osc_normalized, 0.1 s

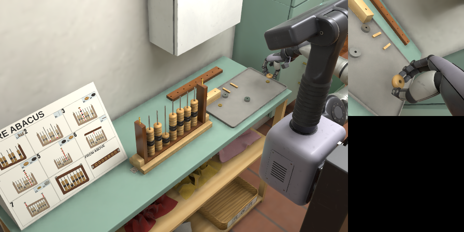R 448 -485 97, 0 0 -100, 100 0 0, 21, tips 13 21 105, 20 56 105, 5 55 105, -8 35 51. Base. Camera -266 753 1086, 54 -52 -66, -69 -72 0

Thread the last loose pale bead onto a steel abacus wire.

[0.018, 0.130, 0.078, 0.000, 0.000, 0.000, 0.85, 0.000, 0.000, 0.000, 0.000, 0.000, 0.000, 0.000, 0.000, 0.000, 0.000, 0.000, 0.000, 0.000, 0.000, 0.000]
